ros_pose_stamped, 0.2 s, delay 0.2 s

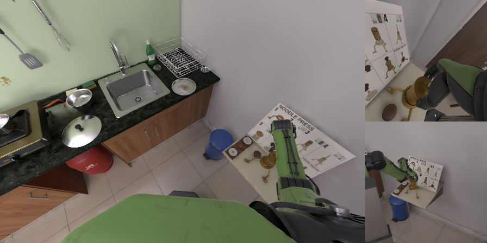R 388 -488 197, 2 2 -100, -75 -66 -3, 62, tips 16 8 124, 24 84 125, 6 86 125, -10 43 56. Base. Camera 119 5 918, 53 4 -84, 7 -100 0
pose: {position: {x: 0.3885, y: -0.4876, z: 0.1972}, orientation: {x: -0.912, y: 0.409, z: -0.007, w: 0.014}}
gripper: {position: 0.0621}
thumb: {thumb_x: 0.0157, thumb_y: 0.0080, thumb_z: 0.1244}
index: {index_x: 0.0244, index_y: 0.0844, index_z: 0.1251}
middle: {middle_x: 0.0063, middle_y: 0.0858, middle_z: 0.1250}
ring: {ring_x: -0.0100, ring_y: 0.0429, ring_z: 0.0556}
base: {forward: 0.0000, left: 0.0000, turn_left: 0.000}

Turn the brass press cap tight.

pose: {position: {x: 0.3878, y: -0.4857, z: 0.1945}, orientation: {x: -0.780, y: 0.624, z: 0.014, w: -0.030}}
gripper: {position: 0.0472}
thumb: {thumb_x: 0.0147, thumb_y: 0.0144, thumb_z: 0.1242}
index: {index_x: 0.0240, index_y: 0.0823, index_z: 0.1251}
middle: {middle_x: 0.0063, middle_y: 0.0833, middle_z: 0.1253}
ring: {ring_x: -0.0100, ring_y: 0.0422, ring_z: 0.0564}
